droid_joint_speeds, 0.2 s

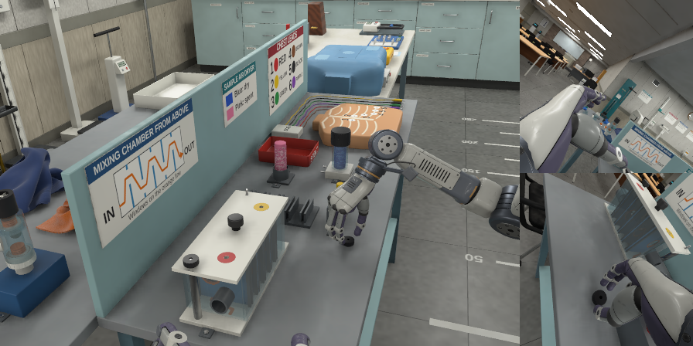R joints -6 38 30 109 67 -89 -40, 419 -436 31, 0 0 -100, 81 58 0, 35, tips 15 22 125, 23 73 126, 6 72 125, -10 40 66, -21 39 60. L joints 23 22 17 118 72 -55 48, 563 233 368, 35 -94 -3, -90 -32 -31, 96, tips 15 12 123, 21 -106 124, 4 -106 125, -13 -107 122, -28 -104 102. Torso joints 679. Base. Camera 501 525 674, 11 -89 -45, -99 -10 -4

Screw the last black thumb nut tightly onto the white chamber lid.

[-0.01, -0.04, -0.05, -0.07, -0.05, 0.08, -0.07, 0.73, 0.001, 0.016, 0.000, 0.000, -0.024, -0.001, 0.000, -0.019, 0.000, 0.000, 0.000, 0.000, 0.000, 0.000, 0.000, 0.00, 0.00, 0.01, 0.00, 0.01, 0.00, 0.00, 0.00, 0.000, 0.000, 0.000, 0.000, 0.000, 0.000, 0.000, 0.000, 0.000, 0.000, 0.000, 0.000, 0.000, 0.000, 0.000, 0.000, 0.000, 0.000, 0.00]
